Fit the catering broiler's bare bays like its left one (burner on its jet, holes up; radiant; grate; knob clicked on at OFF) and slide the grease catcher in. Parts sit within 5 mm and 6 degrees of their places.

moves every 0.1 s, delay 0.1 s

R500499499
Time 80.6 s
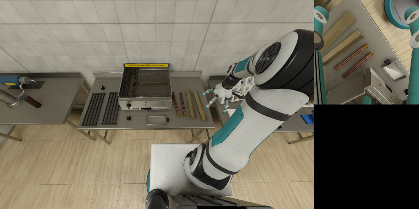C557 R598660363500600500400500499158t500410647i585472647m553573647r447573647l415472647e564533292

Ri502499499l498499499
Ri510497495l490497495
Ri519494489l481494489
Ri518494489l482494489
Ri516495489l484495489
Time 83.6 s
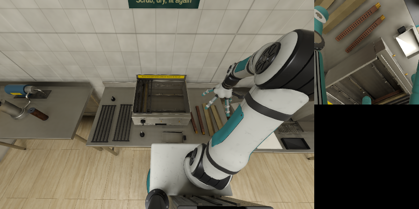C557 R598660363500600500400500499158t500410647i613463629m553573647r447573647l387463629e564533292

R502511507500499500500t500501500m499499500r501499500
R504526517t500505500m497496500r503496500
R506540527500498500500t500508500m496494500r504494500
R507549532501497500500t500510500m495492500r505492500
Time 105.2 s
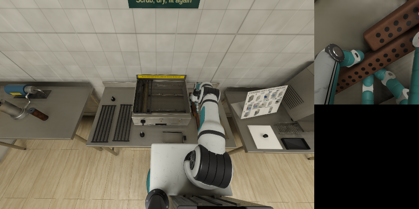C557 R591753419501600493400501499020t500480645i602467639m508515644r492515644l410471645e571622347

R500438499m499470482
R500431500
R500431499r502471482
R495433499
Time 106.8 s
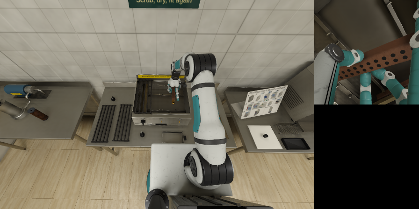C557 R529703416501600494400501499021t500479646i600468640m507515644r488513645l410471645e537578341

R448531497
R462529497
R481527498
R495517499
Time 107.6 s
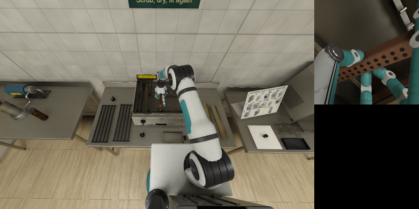C557 R508721415500600494400500499021t500479646i600468640m508514645r489514645l410471645e528591344

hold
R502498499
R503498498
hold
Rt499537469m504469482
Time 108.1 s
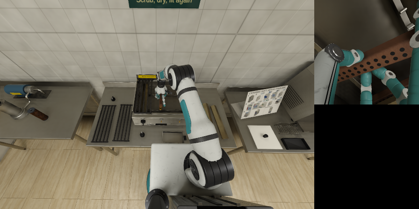C557 R509722414500600494400500499021t500479646i600468640m508514645r489514645l410471645e528591344

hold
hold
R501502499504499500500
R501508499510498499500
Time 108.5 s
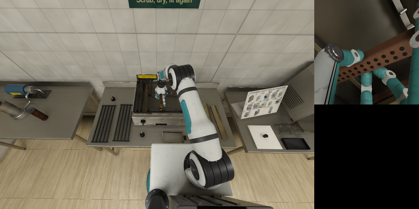C557 R509722415500600495400500499021t500479646i600468640m510514645r490514645l410471645e528590344

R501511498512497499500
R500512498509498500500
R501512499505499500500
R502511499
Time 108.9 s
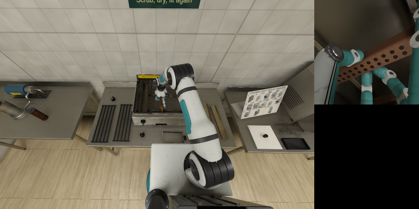C557 R509728415501600509400501495021t500479646i600468640m510514645r490514645l410471645e527590344

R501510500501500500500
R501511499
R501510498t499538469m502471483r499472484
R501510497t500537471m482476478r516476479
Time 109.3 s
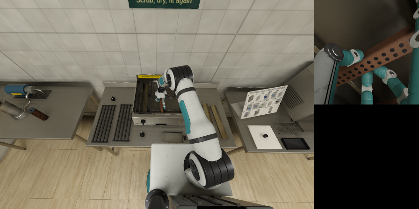C557 R508731417501599511400501495021t500478645i600468640m510513644r491513644l410471645e526592345

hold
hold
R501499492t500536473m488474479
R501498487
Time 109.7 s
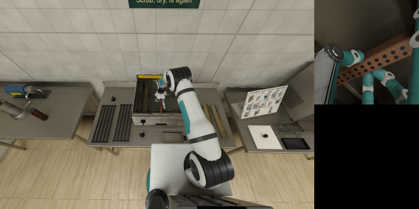C557 R509734415501599511400501496019t500480645i600468640m506515644r493515644l411471645e526593344

R500498484
R500498484m490472479r513473479
R500498484
R501500486t500528481m490480485r511479485
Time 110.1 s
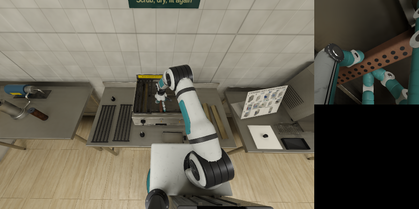C557 R509734409501599511400502495019t500480645i600468640m506515644r493515644l411471645e526589343

R501500492t500511495m497492496r504492496
R501499497t500499500m500501500r500501500
hold
R501500499t500500499m500500499r500500499
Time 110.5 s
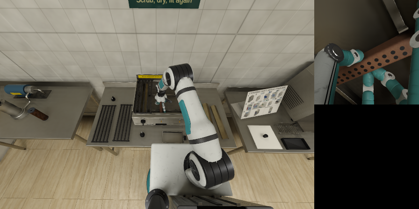C557 R509734407501599510400502495023t500478646i600468640m507517645r492516644l411471645e526589343

Rt500500499m501500499r499500499
Rt500498500m502502500r498502500
Rt500493500i504499497m507507501r494507501l492497496
Rt500491501i507498495m510507502r491508502l487496492
Rt500495501i510497492m508505502r493505502l484495489
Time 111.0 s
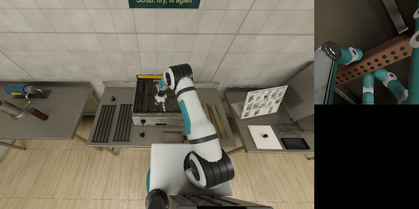C557 R509734407501599510400501495033t500473645i601467639m511521645r489520644l407470643e526589343

R501497499t500499501i509497492l485495489
R501486499
R500473499i504498496l493498494
R500458499
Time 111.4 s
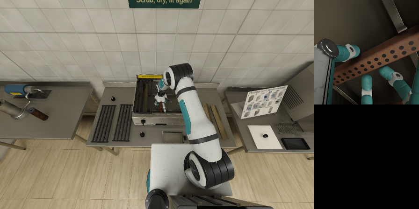C557 R509730407501599510400501495043t500470647i611464631m517524646r483524646l390464632e526584341

R501448499m501500500
R501444499i501500499
R501447499
R501458499
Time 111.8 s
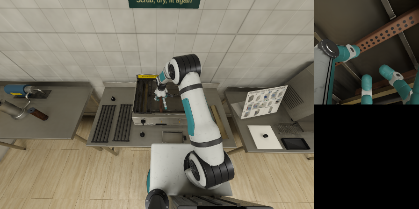C557 R509708407501599511400501495043t500470647i612463629m517524646r483524646l388464629e528568334

R501471499
R501485500
hold
hold
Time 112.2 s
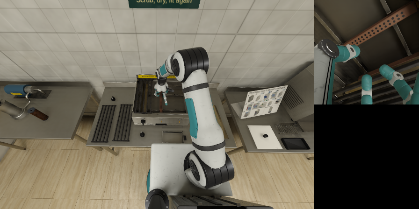C557 R509697407501599510400501495043t500470647i613463629m517524646r483524646l388464629e529563331

hold
R509500495500508501500t500501500m499499500
R518500492499517502500t500504498i499500501m498498499r501498499
R528500489499526503500t500501500i501500500m500500501r500500501
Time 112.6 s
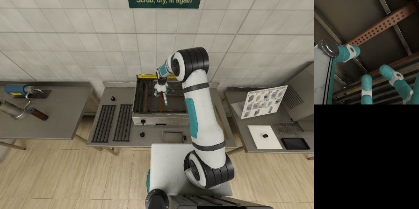C557 R511698406501600510400501504043t500471647i613463629m517524646r483524646l388464629e531562331

R534501487499533503500t500504499i499500501m499498499r501498499l501500501
R536500487499535504500t500508497i495502504m496494497r504494497l505501504
R537501486499535504500t500499500i500500499m500500501r500500501l500499500
R537501486498535504500i504499496m501502501l498499499
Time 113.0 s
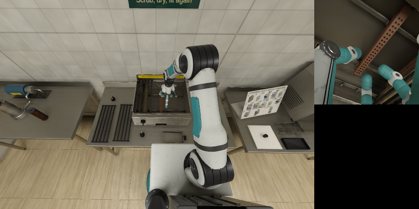C557 R525699401500600508414496551033t500477644i608465633m515520645r485520645l390464631e539559330

R536501486498535504500i502499498r498503502
R536501485498536503500t500498501i502499498
R537501486499536503500t500499501i502499498
R537501486499535504500i503499498
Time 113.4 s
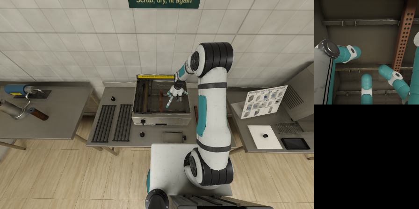C557 R541699396498600506453494588041t500472646i608465634m517523646r484523647l388463630e547556328

R537501485498535504500i504499496
R536501486498535502500
R536501486499535501500i503499497
R536501486499536500500
